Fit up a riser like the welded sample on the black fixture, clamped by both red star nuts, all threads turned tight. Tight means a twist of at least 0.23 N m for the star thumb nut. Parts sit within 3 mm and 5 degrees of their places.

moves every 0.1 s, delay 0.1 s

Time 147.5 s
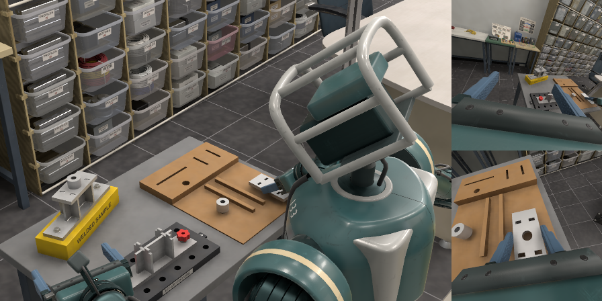C532 R529775642441562552566501575055e629736579 L437692468450518584585497552110e489752406

R475482475500485500500
R472483472500483501500
R470484471500482501500e493477524
R470485470500482500500e489476526
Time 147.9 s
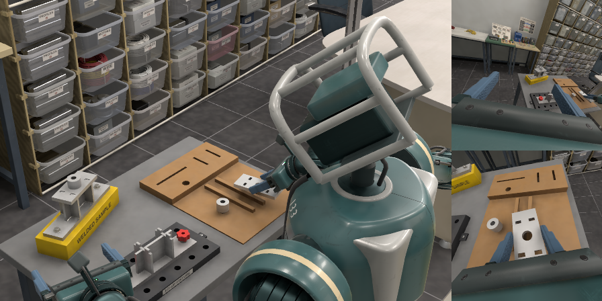C532 R518767630430562536547501588055e628728587 L437692468450518584585497552110e489752406

R470485469500483500500e486478524
R471486469500483501500
R471487470500482501500
R471487470499482500500
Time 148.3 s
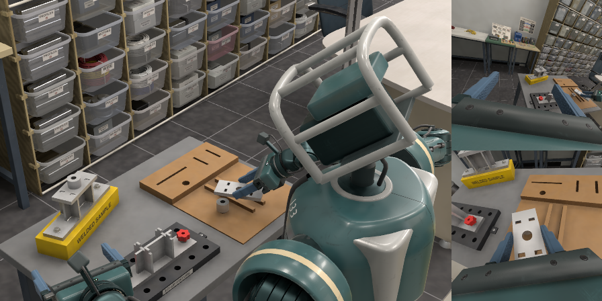C532 R505761616423562517522500598055e622719597 L437692468450518584585497552110e489752406

R471487470499483500500
R471488469500483500500
R471489468500483501500
R471489468500482501500
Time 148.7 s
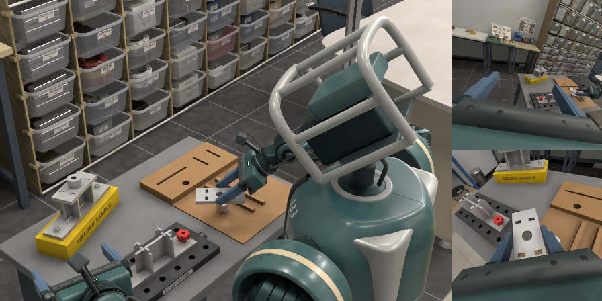C532 R492756603422562496495500600055e612721602 L437692468450518584585497552110e489752406

R471489468500482500500
R471489469500483500500
R471490468500483501500
R472491468500483501500
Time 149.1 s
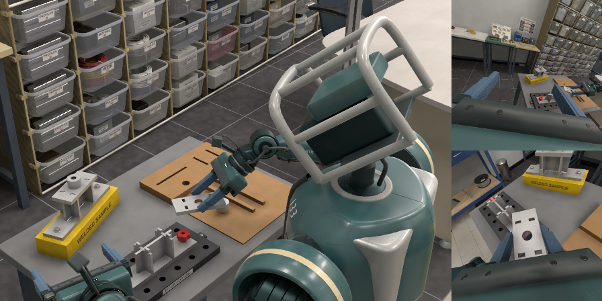C532 R479752589426562475468500595055e597730603 L437692468450518584585497552110e489752406

R472493468499483500500
R472494468500483500500
R472495468500483500500
R473497469500483500500
